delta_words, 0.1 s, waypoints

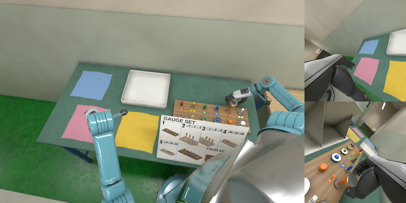R 491 879 516, -1 100 1, -99 -1 15, 44, tips 15 17 124, 22 75 125, 4 77 125. L -232 643 278, 0 100 0, 75 0 -66, 96, tips 15 12 123, 21 -106 124, 4 -106 125. Base. Camera 1834, -2 86 52, 100 2 0

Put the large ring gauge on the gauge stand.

R left 9 down 1 near 46 ccw 17 close 14t501520496i499488497m500492498 L right 0 B500500500
